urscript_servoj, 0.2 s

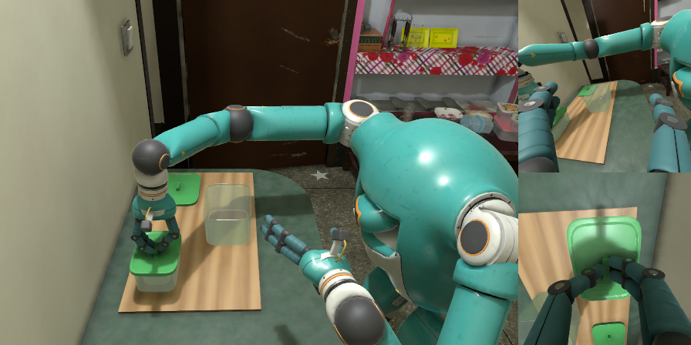R joints 112 40 -65 61 -96 98 -119, 642 -112 921, 5 -2 -100, 96 -28 5, 5, tips 0 -9 145, 12 13 146, -12 13 146. L joints 47 31 14 128 -69 80 -137, 378 77 1053, -6 -100 -7, -95 8 -30, 126, tips 0 75 145, 12 -74 147, -12 -74 147. Torso joints 393. Base. Camera 675 636 1578, -29 -79 -53, -94 33 3
servoj([1.9477, 0.7011, -1.1270, 1.0679, -1.6732, 1.7118, -2.0704]) # right
rq_move(245) # right
set_thumb([0.000, -0.009, 0.145]) # right
set_index([0.012, 0.013, 0.146]) # right
set_middle([-0.012, 0.013, 0.146]) # right
servoj([0.8151, 0.5415, 0.2373, 2.2296, -1.1956, 1.3962, -2.3902]) # left
rq_move(0) # left
set_thumb([0.000, 0.075, 0.145]) # left
set_index([0.012, -0.074, 0.147]) # left
set_middle([-0.012, -0.074, 0.147]) # left
set_torso([0.393])
set_base([0.000, 0.000, 0.0000])

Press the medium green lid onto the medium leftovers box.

servoj([1.9944, 0.7656, -1.0980, 1.1446, -1.6298, 1.7871, -2.0389]) # right
rq_move(255) # right
set_thumb([0.000, 0.005, 0.138]) # right
set_index([0.012, 0.002, 0.142]) # right
set_middle([-0.012, 0.001, 0.142]) # right
servoj([0.8138, 0.5407, 0.2356, 2.2283, -1.1969, 1.3964, -2.3920]) # left
set_base([0.000, 0.000, -0.0002])
